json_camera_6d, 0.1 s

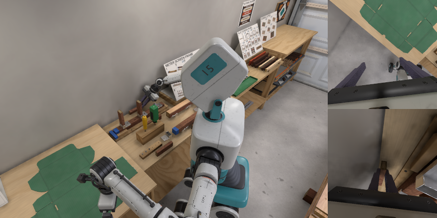R -186 -18 1558, -61 70 36, 64 71 -29, 18. L -179 379 762, 0 77 64, -2 -64 77, 128. Base. Camera 1020, -1 -77 -64
{"right": {"position": [-0.186, -0.018, 1.558], "rotation": [0.463, -0.053, 0.885, 0.640, 0.711, -0.293], "gripper": 0.018}, "left": {"position": [-0.179, 0.379, 0.762], "rotation": [-1.000, 0.013, -0.010, -0.016, -0.641, 0.767], "gripper": 0.128}, "base": [0.000, 0.000, 0.000]}

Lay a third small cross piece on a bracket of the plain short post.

{"right": {"position": [-0.185, -0.031, 1.547], "rotation": [0.452, -0.068, 0.889, 0.643, 0.716, -0.272], "gripper": 0.000}, "left": {"position": [-0.179, 0.379, 0.762], "rotation": [-1.000, 0.013, -0.010, -0.016, -0.641, 0.767], "gripper": 0.128}, "base": [0.000, 0.000, 0.000]}
